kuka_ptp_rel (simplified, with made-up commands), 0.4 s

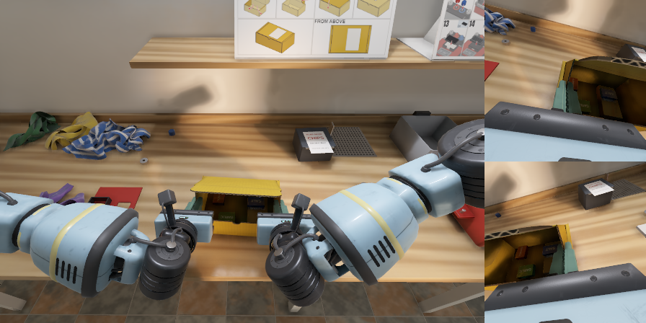R joints 108 19 -126 127 12 -100 126, 463 -91 113, 88 -5 -46, -4 -100 2, 2. L joints 95 34 -114 129 -3 -91 108, 474 113 111, 89 -5 -46, -6 -100 0, 2. Torso joints 454. Base. Head 0 46. Camera 166 0 571, 70 0 -71, 0 -100 0

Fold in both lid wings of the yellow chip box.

R: PTP_REL {A1 0.08, A2 0.21, A3 -0.04, A4 0.25, A5 -0.16, A6 0.22, A7 0.01}
R: GRIP(19.7)
L: PTP_REL {A1 -0.12, A2 -0.19, A3 -0.15, A4 0.07, A5 -0.56, A6 -0.71, A7 -0.04}
L: GRIP(0.0)
